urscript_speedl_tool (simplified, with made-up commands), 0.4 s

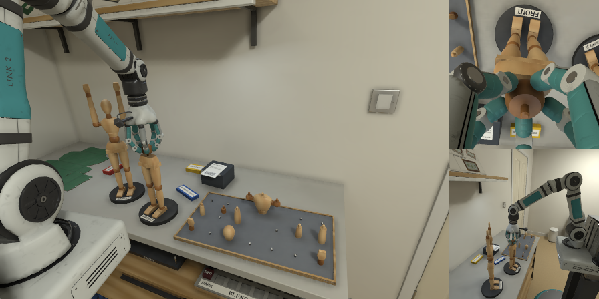R -283 319 757, 0 100 0, -27 0 96, 32, tips 0 -23 146, 23 -7 146, 15 20 146, -15 20 146, -23 -7 146. Camera 600, -2 41 91, 100 4 0

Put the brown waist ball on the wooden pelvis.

speedl(in_tool([0.000, 0.000, 0.013, 0.00, 0.00, 0.00]), a=5)
rq_move(227)
set_thumb([0.000, 0.000, 0.000])
set_index([0.000, 0.000, 0.000])
set_middle([0.000, 0.000, 0.000])
set_ring([0.000, 0.000, 0.000])
set_little([0.000, 0.000, 0.000])
